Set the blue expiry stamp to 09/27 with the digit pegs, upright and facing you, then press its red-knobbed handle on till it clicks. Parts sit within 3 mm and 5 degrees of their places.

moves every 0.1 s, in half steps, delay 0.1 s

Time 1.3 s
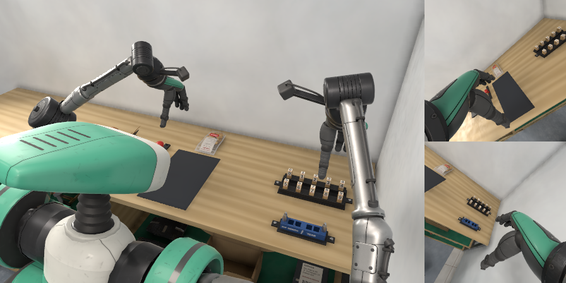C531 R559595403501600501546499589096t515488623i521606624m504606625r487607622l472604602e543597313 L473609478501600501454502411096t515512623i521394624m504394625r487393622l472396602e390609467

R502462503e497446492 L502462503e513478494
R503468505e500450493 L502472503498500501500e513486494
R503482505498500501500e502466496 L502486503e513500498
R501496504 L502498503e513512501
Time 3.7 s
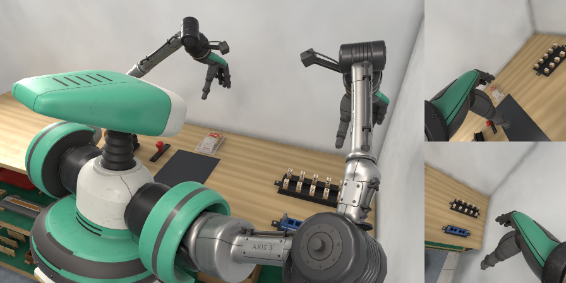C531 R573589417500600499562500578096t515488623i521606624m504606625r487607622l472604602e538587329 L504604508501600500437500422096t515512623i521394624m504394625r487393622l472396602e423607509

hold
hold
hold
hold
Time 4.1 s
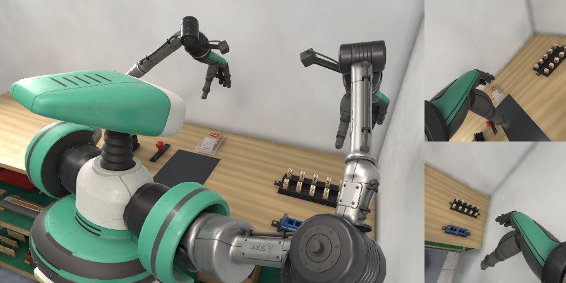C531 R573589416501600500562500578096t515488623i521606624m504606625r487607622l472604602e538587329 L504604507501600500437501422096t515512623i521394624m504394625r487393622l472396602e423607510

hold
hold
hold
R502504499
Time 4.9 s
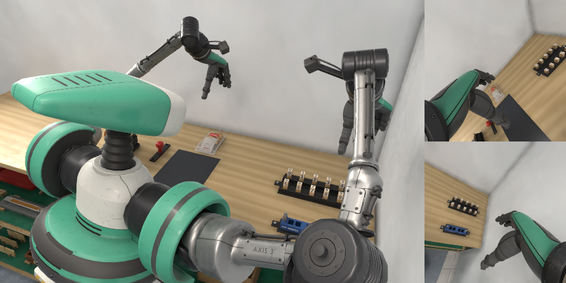C531 R577596415499600499565501576096t515488623i521606624m504606625r487607622l472604602e541592328 L504604507501600500437501422096t515512623i521394624m504394625r487393622l472396602e423607510

R540614499496508505500
R532634512495504503500
R517646529495500503500
R494650549494494502500
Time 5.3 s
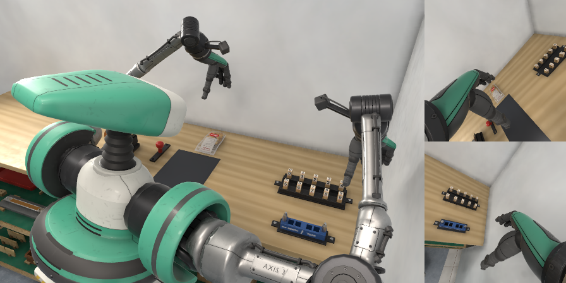C531 R584622417496600496567506574096t515488623i521606624m504606625r487607622l472604602e548611328 L504604507501600500437501422096t515512623i521394624m504394625r487393622l472396602e423607510

R469644569497490499500e533606535
R444630585502484496500e531610547
R421608598507478493500
R406586601509474492500
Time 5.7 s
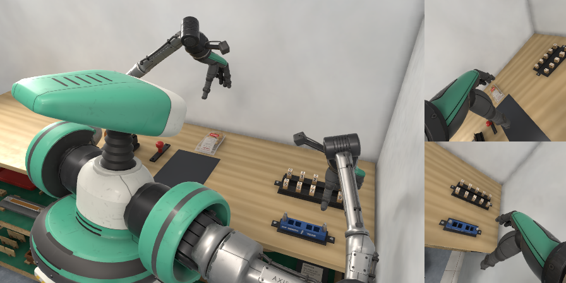C531 R577646431497600496561505579096t515488623i521606624m504606625r487607622l472604602e553627334 L504604507501600500437501422096t515512623i521394624m504394625r487393622l472396602e423607510

R395562599513472491500
R391542589514474493500
R400524574514476493500
R415512557514480493500
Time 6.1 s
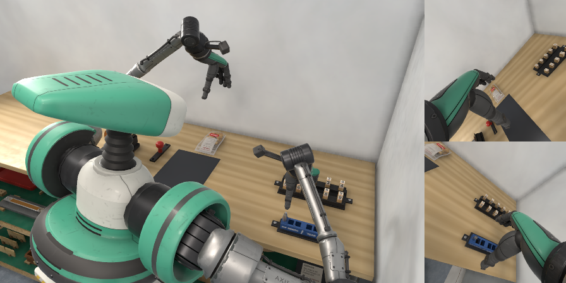C531 R557658450503600503546496589096t515488623i521606624m504606625r487607622l472604602e557644348 L504604507501600500437501422096t515512623i521394624m504394625r487393622l472396602e423607510

R436504538512486497500
R463502520507492500500
R486500507
Re501494497
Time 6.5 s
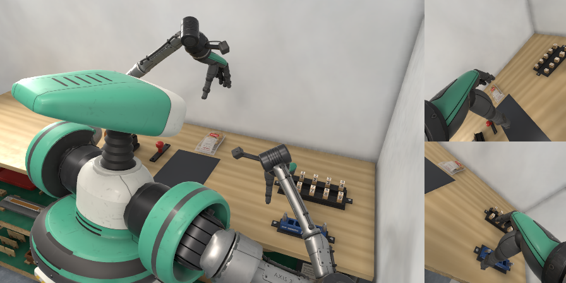C531 R546659458505599510538489592096t515488623i521606624m504606625r487607622l472604602e556651357 L504604507501600500437501422096t515512623i521394624m504394625r487393622l472396602e423607510

hold
hold
hold
Rm500498500
Ri498500500m500481499r500489501l500498501
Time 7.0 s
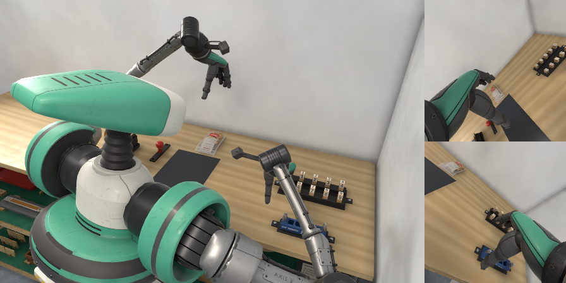C531 R546659458505599510538489592096t515488623i521606624m504606625r487607622l472604602e557650356 L504604507501600500437501422096t515512623i521394624m504394625r487393622l472396602e423607510

Ri496500500m500456485r500458494l502476507
Ri495500500m502444462r502436467l506446496
Rm502458456r503448447l507438468
Ri498500500m502481468r502477454l504461454
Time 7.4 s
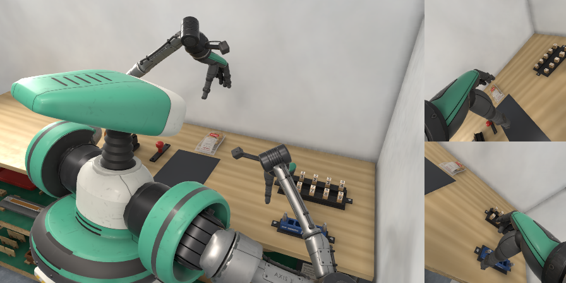C531 R546659458505599510538489592076t515488623i517605624m505553600r488551604l476564606e557650356 L504604507501600500437501422096t515512623i521394624m504394625r487393622l472396602e423607510

Rr501497475l502488462
Rm500499493r500500493
Ri500499500m500500495r500500497
R504502509t500506501i500494501l500500498
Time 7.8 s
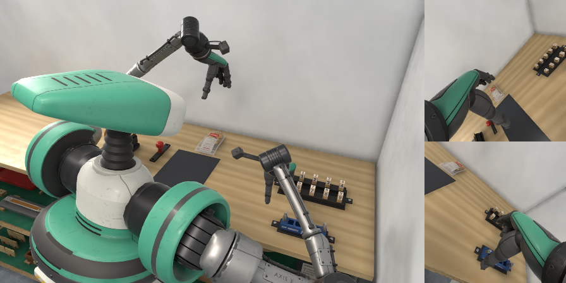C531 R546659458505599510538489592072t515488623i516605624m506544578r490540568l479539562e557650356 L504604507501600500437501422096t515512623i521394624m504394625r487393622l472396602e423607510

R511504524t500511501i500489501r500500499
R519510543499500498500t500512501i499486501
R529512558497500499500t500513500i500486500
R534518573496500501500t500513500i500487500
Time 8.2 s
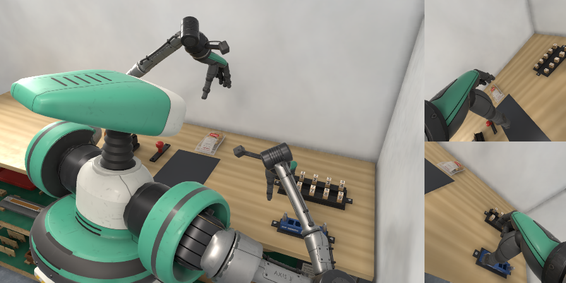C531 R549661463505599510538489592054t515499624i515592625m506544574r490540566l478539560e557653364 L504604507501600500437501422096t515512623i521394624m504394625r487393622l472396602e423607510

R542520588496500501500t500513500i500488500
R547522599496500501500t500512500i500494500
R550524604496502501500t500505500i500495500
R551524605496502501500t500503500
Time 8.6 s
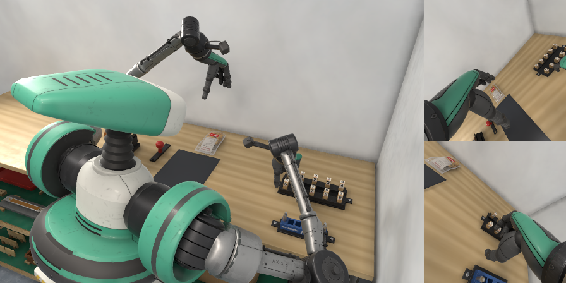C531 R558665481503600506538494592032t515514624i515579625m506544574r490540566l478539560e555655382 L504604507501600500437501422096t515512623i521394624m504394625r487393622l472396602e423607510

R550524604496500501500t500498500i500499500
R549524599496500501500t501512498i501487498m500500498r500500498l501500498
R545528593t500502500i500499500m501500500r501500500l501500500
R540532582497502499500t500512499i500490499m500500499r500500499l501500499
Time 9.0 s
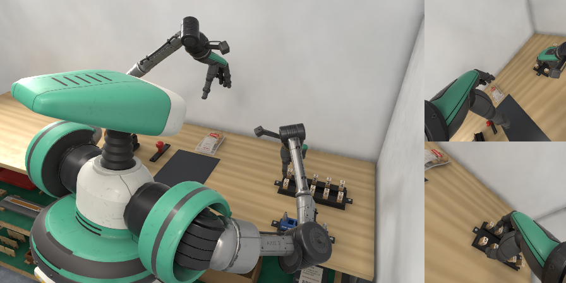C531 R568670501501600501538499592023t516519624i516572625m506544573r490540565l479539559e551652401 L504604507501600500437501422096t515512623i521394624m504394625r487393622l472396602e423607510

R533538567t499496501i499506501m500500501r500500501l500500501
R524544547
R515548526
R508544512t500497500i500503500
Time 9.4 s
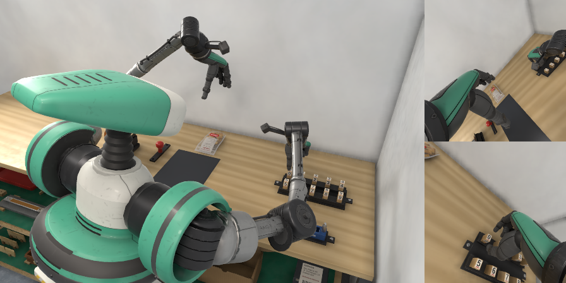C531 R573677513501600499538501592024t515520624i515574625m506544574r490540566l479539560e547649410 L504604507501600500437501422096t515512623i521394624m504394625r487393622l472396602e423607510

R502536503
R500522500
R501510497
hold
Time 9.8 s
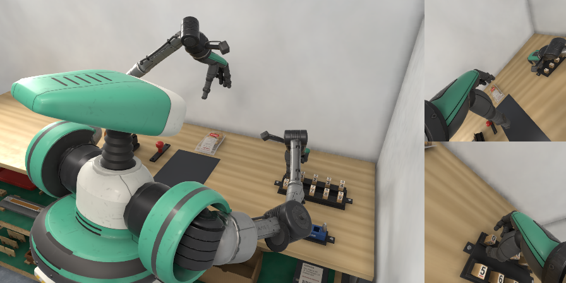C531 R574685514502600500539500592028t515517624i515577625m506544574r490540566l479539560e545652411 L504604507501600500437501422096t515512623i521394624m504394625r487393622l472396602e423607510

hold
R500498500
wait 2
R498498501
hold
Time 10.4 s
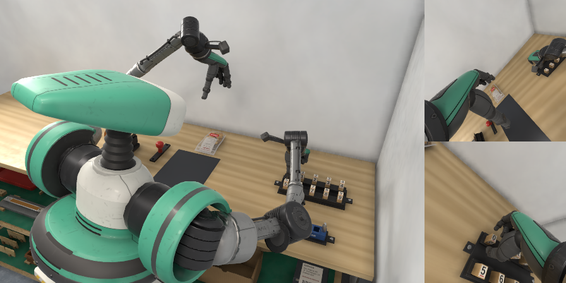C531 R574685514502600500539499592028t515517624i515577625m506544574r490540566l479539560e545652410 L504604507501600500437501422096t515512623i521394624m504394625r487393622l472396602e423607510

R500498500
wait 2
R499502498501498502500t500504500i500497500
R499504498499498503500t500506500i500495500
hold
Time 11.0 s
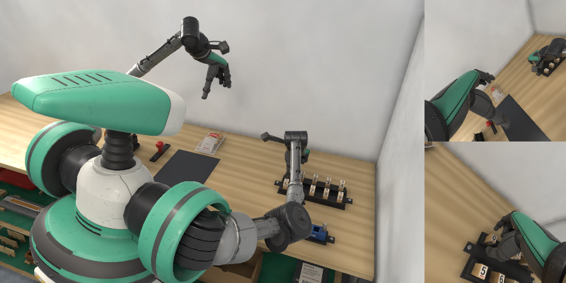C531 R574685514501600500538500592024t515520624i515575625m506544574r490540566l479539560e545652410 L504604507501600500437501422096t515512623i521394624m504394625r487393622l472396602e423607510

Rt500505500i500495500
Rt500504500i500496500
Rt500504500i500496500
R499500498t500504500i500495500
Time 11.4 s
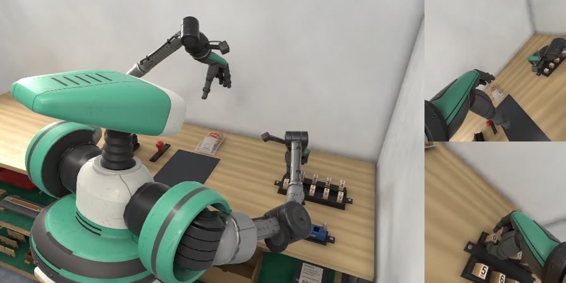C531 R574685514500600500538500593016t515525624i515570625m506544574r490540566l479539560e545652411 L504604507501600500437501422096t515512623i521394624m504394625r487393622l472396602e423607510

Rt500504500
Rt500504500i500495500
Rt500504500i500495500
Rt500504500i500495500
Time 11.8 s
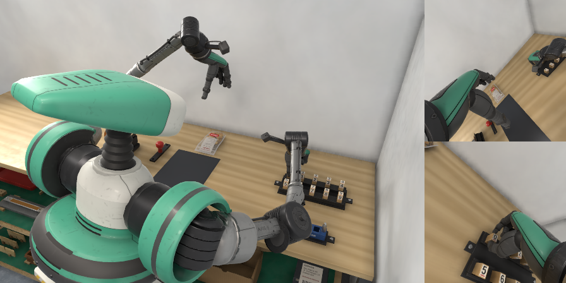C531 R574685514500600500538500593010t515529624i516565625m506544574r490540566l479539560e545652410 L504604507501600500437501422096t515512623i521394624m504394625r487393622l472396602e423607510

R500498500t500504500i500495500
R500484500t500502499i500497499
R499466498t501506498i501494498m500500499r500500499l500500498
R498444494t501511496i502490496m500500497r500500497l501500497e515478497
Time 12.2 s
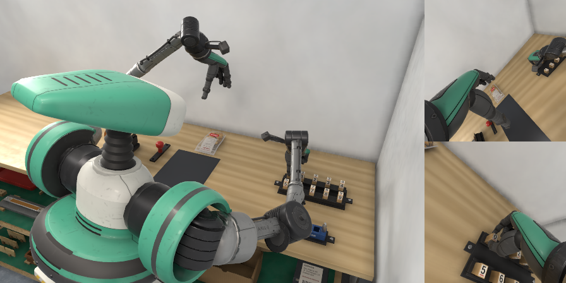C531 R574682514500600500538500593008t515530624i515562625m506544574r490540566l479539560e546651411 L504604507501600500437501422096t515512623i521394624m504394625r487393622l472396602e423607510

R496434483t501512497i502490497
R492434455i501490497m500500497r500500497l501501497
R488444424m500500497r500500497
R482468397i501489497m500500497l500500498
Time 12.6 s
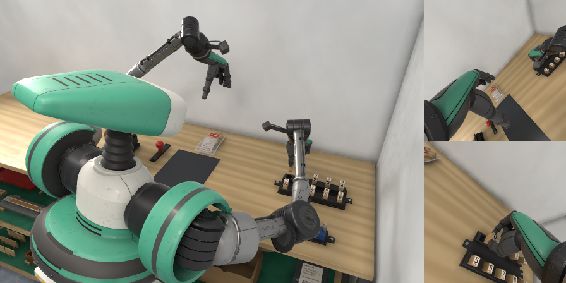C531 R572670506501600500538499592006t515532624i515562625m506544570r490540562l479540556e551649404 L504604508501600500437501422096t515512623i521394624m504394625r487393622l472396602e423607510

R480486384m500500497r500500497l500500498
R479498379
R479500382m500500497r500501497l500501498
R479500386
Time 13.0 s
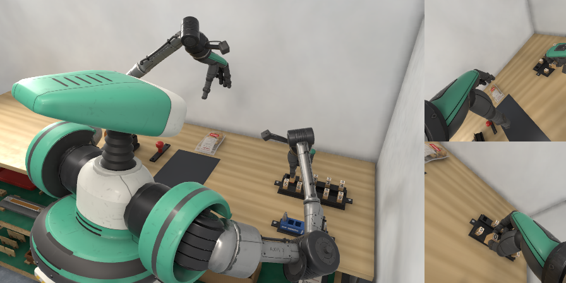C531 R568668483502600501538499592006t515532624i515562625m506544567r490540559l479540554e556654382 L504604507501600500437501422096t515512623i521394624m504394625r487393622l472396602e423607510

R480500391498500504500e510492390
R482502401m500500497r499501498l500501498
R486504411
R488510424
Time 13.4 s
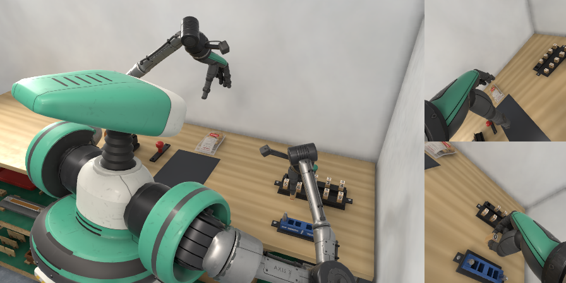C531 R564668463501600501538499592006t515532624i515562625m507544564r490541557l478541551e557652361 L504604507501600500437501422096t515512623i521394624m504394625r487393622l472396602e423607510

R488516436m500501499r500502499
R491526453
R496532472
R498532487
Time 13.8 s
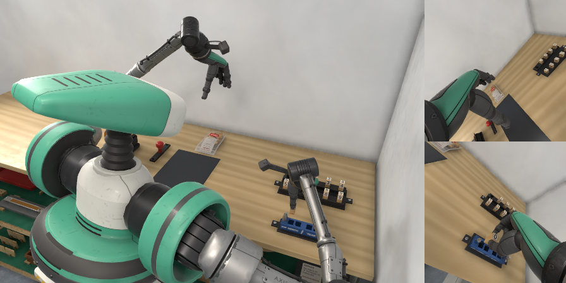C531 R563673453501600500538500592007t515532624i515562625m507545563r490543556l478541551e555648348 L504604507501600500437501422096t515512623i521394624m504394625r487393622l472396602e423607510

R499526496
R497516499
hold
hold
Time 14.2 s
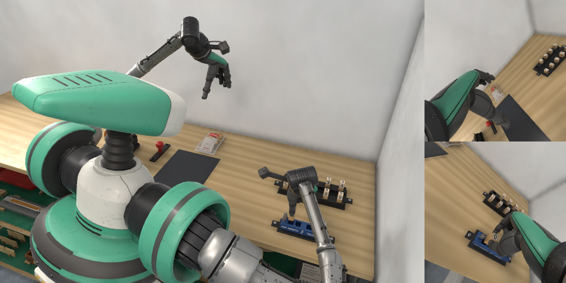C531 R562677452500600500538500592007t515532624i515562625m507545563r490543556l478541551e555648347 L504604507501600500437501422096t515512623i521394624m504394625r487393622l472396602e423607510

R500498500
hold
R502502499502500499500
R502510499506500498500
R502516499506500498500
R501518497
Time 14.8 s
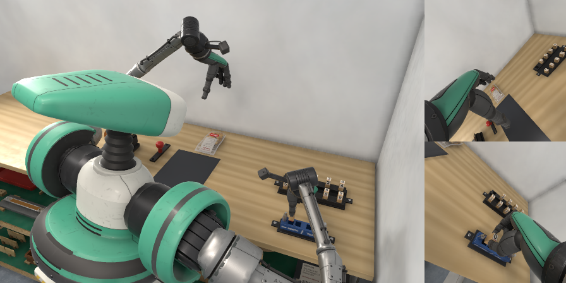C531 R563677452501600501538498592007t515532624i515562625m507545563r490543556l478541551e554648346 L504604507501600500437501422096t515512623i521394624m504394625r487393622l472396602e423607510

R499522498
R500526500
R500526500
R500520500
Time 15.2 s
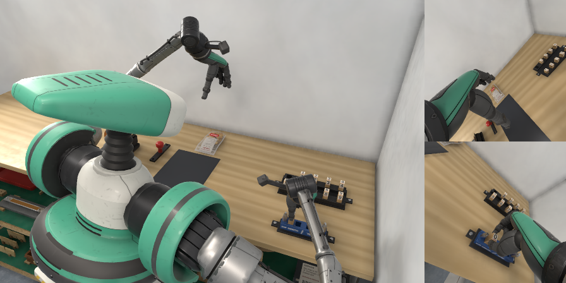C531 R563683452501600503538497592007t515532624i515562625m507545563r490543556l478541551e553648344 L504604507501600500437501422096t515512623i521394624m504394625r487393622l472396602e423607510

R500514500
hold
hold
hold
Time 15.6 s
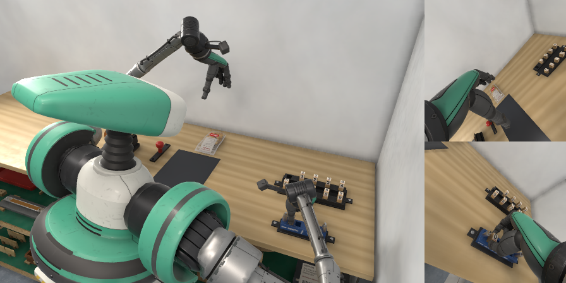C531 R563685452501600503538497592007t515532624i515562625m507545563r490543556l478541551e553649344 L504604507501600500437501422096t515512623i521394624m504394625r487393622l472396602e423607510

R499500498t500505499i501495499
Rt501500500i500499500
R500500500t500499500i500501500
Rt500498500i500501500
R500498500t500498500i500502500
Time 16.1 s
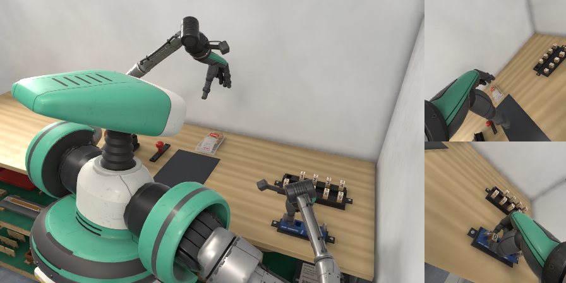C531 R563685452502600503538497592009t515530625i515563626m507545563r490543556l478541551e553649344 L504604507501600500437501422096t515512623i521394624m504394625r487393622l472396602e423607510

R500494500t500498500i500503500
R500480500t500493500i500507500m500499504r500498504l500500502
R500466500r500499503l500499503
R508448504m500498508r500498507l501498506
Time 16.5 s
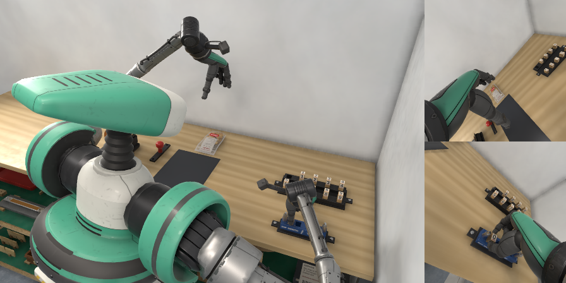C531 R563684452501600503538497592014t515527625i515566626m507545563r490543557l478541551e553649344 L504604507501600500437501422096t515512623i521394624m504394625r487393622l472396602e423607510

R522442514m500499507
R550454532m500500506r500500504l500500503
R575474548r500500502l500500502
R592490559497500499500m500500502r500500502l500500502
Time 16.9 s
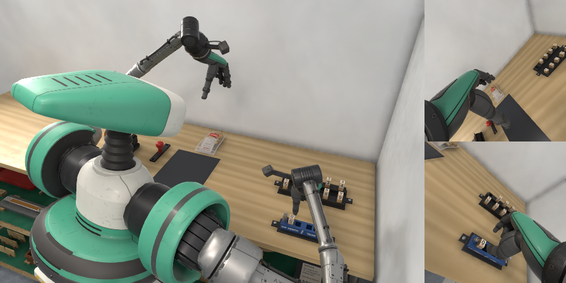C531 R568674455502600503538497592020t515522625i515571626m507543572r490541563l479540557e555649349 L504604507501600500437501422096t515512623i521394624m504394625r487393622l472396602e423607510

R597496563m500500501
R600500563
R599502561499500498500r500499501
R594504558l500500501
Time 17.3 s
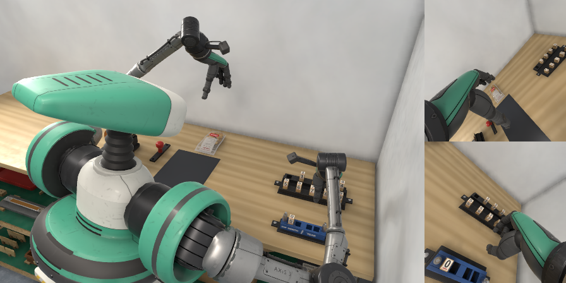C531 R589673468500600501538499593020t515522625i515571626m507543574r490541565l478539559e558653371 L504604507501600500437501422096t515512623i521394624m504394625r487393622l472396602e423607510

R588508552
R576518545499502496500
R563528537
R540538524
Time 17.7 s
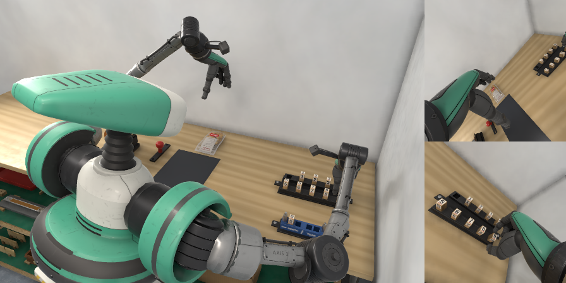C531 R605675478500600500538500593020t515522625i515571626m507543574r490540566l478539560e557649387 L504604507501600500437501422096t515512623i521394624m504394625r487393622l472396602e423607510

R522544512
R509540503
R504532499
R502518499
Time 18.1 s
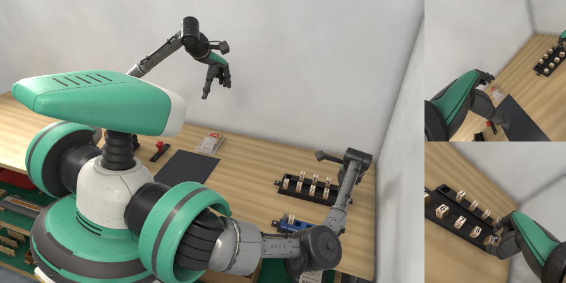C531 R610683481501600500538500592020t515522625i515571626m507543574r490540566l478539560e556651389 L504604507501600500437501422096t515512623i521394624m504394625r487393622l472396602e423607510

hold
hold
hold
R499500498501500502500t500503500i500496500
R499504496t500506500i500494500
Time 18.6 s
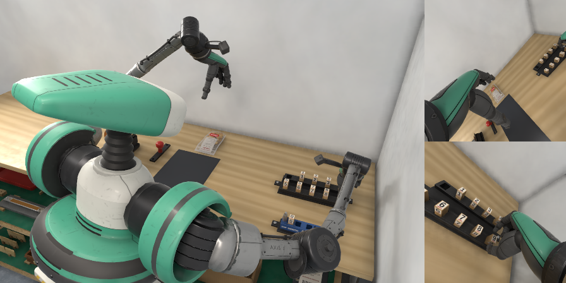C531 R610685481501600500538499592020t515522625i515571626m507543574r490540566l478539560e556652389 L504604507501600500437501422096t515512623i521394624m504394625r487393622l472396602e423607510

R499504496501500502500i500494500
Rt500505500i500494500
Rt500505500i500494500
Ri500494500
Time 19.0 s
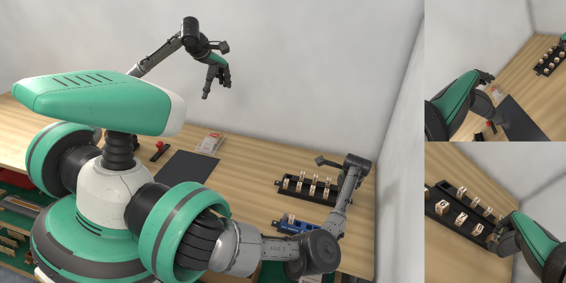C531 R610685480500600501538499592010t515528625i516564626m507543574r490540566l478539560e556652388 L504604507501600500437501422096t515512623i521394624m504394625r487393622l472396602e423607510

Rt500502500i501493500
R500498500t500504499i501495498
R500488500t500509497i501491496m500500498r500501498l501500498
R500472500t501513496i502489495m500500497r500500497
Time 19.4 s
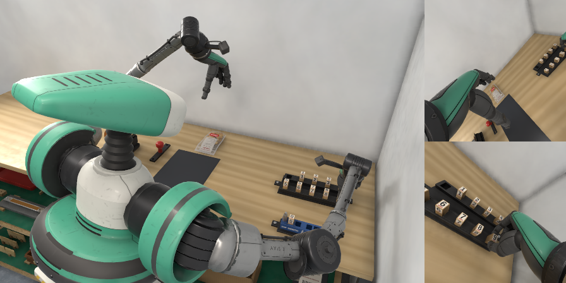C531 R610685480500600501538499592008t515529625i516560627m507543574r490540566l478539560e556652388 L504604507501600500437501422096t515512623i521394624m504394625r487393622l472396602e423607510

R496452498m500500497l501500497
R491440494i502489497m500500497r500500497e512476492
R472436480m500500497r500500497l501500498
R453440466m500500497r500500497l500500498
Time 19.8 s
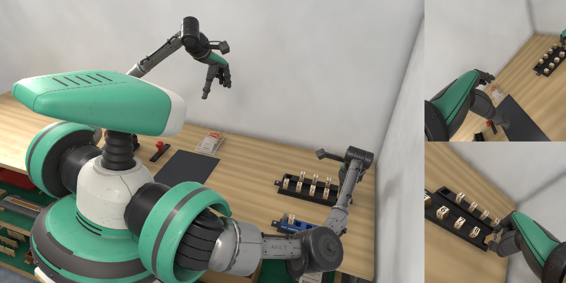C531 R608676480501600501538499592007t515530624i516560625m507543570r490540562l479540557e558648386 L504604507501600500437501422096t515512623i521394624m504394625r487393622l472396602e423607510

R432460449
R418478439499500503500m500500497r500500497l500500498
R412494434
R413498435m500500497r500501497l500501498
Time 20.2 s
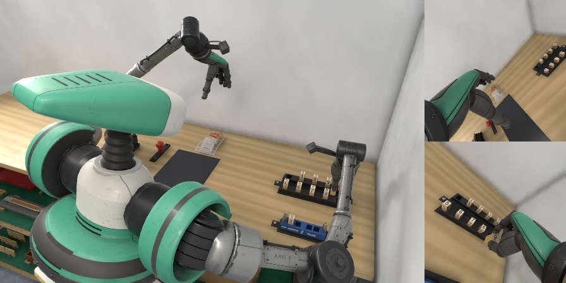C531 R597669471501600501538498592007t515530624i516560626m507544567r490540560l479540555e559650375 L504604507501600500437501422096t515512623i521394624m504394625r487393622l472396602e423607510

R417500440499498503500
R423500446m500501498l500501498
R431502450
R440504453t502512497m500501498r499501499l500501499
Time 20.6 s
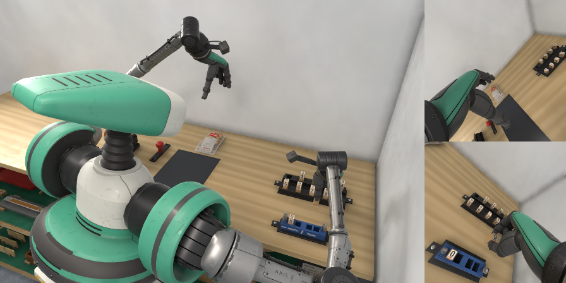C531 R579668458501600501538498592007t515531624i516560626m507544564r490541557l478541552e557649355 L504604507501600500437501422096t515512623i521394624m504394625r487393622l472396602e423607510

R449510460
R457518468
R469528480r500502499
R482532488
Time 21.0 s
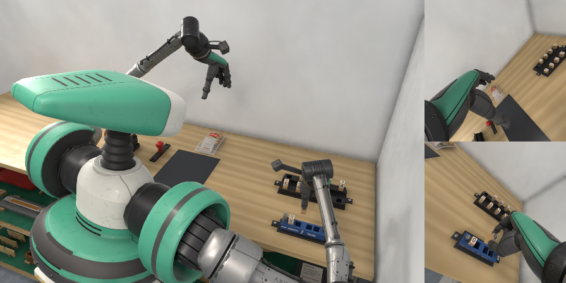C531 R569671451501600501538499593007t516531624i516561626m507545563r490542556l478542551e555646345 L504604507501600500437501422096t515512623i521394624m504394625r487393622l472396602e423607510

R494528494
R499522498
hold
R500504500
